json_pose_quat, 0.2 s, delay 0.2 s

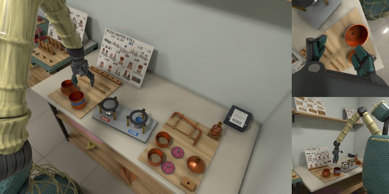R 605 -31 163, 0 0 -100, -52 85 0, 83. Base. Camera 30 -694 913, 63 28 -72, 46 -89 5
{"arm": {"position": [0.605, -0.031, 0.163], "rotation": [0.001, 0.271, -0.963, -0.001], "gripper": 0.083}, "base": [0.000, 0.000, 0.000]}

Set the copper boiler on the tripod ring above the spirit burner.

{"arm": {"position": [0.607, 0.070, 0.157], "rotation": [0.000, 0.275, -0.961, -0.005], "gripper": 0.099}}
